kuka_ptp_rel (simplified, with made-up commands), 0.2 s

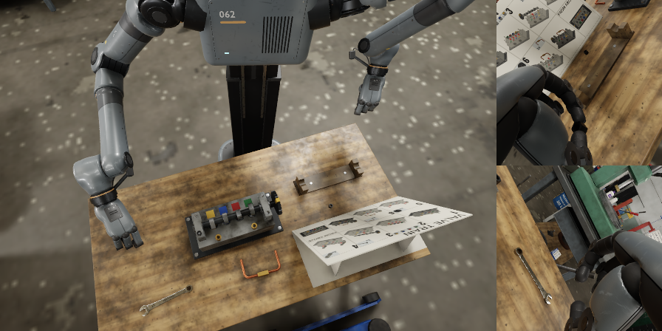R joints -8 47 -6 110 52 -38 -33, 556 -363 994, 39 -12 -91, 73 64 23, 11, tips 17 27 107, 26 66 109, 6 44 75, -13 40 66. L joints -52 119 -51 144 106 56 -39, 84 379 953, 1 1 -100, -98 19 -1, 2, tips 17 -32 107, 25 -56 109, 6 -45 63, -14 -43 56. Torso joints 829. Base. Camera 720 -25 1819, -43 0 -90, 1 100 0

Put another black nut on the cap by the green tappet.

R: PTP_REL {A1 0.24, A2 0.09, A3 -0.08, A4 -0.45, A5 0.45, A6 0.11, A7 -0.30}
R: GRIP(11.6)
L: PTP_REL {A1 0.16, A2 0.14, A3 0.11, A4 0.31, A5 0.49, A6 -0.09, A7 -0.34}
L: GRIP(0.0)
